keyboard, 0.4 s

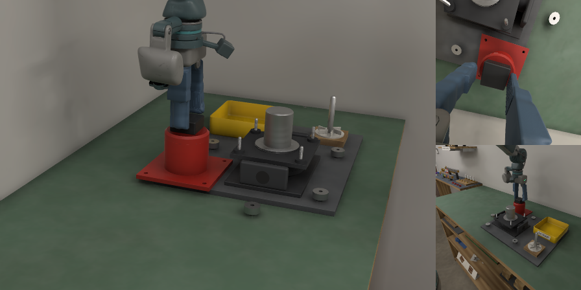R -49 373 1080, 0 100 0, -32 0 -95, 59. Camera 488, 1 36 93, 100 -4 0

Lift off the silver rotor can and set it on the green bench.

> d17 r33 w1 z5
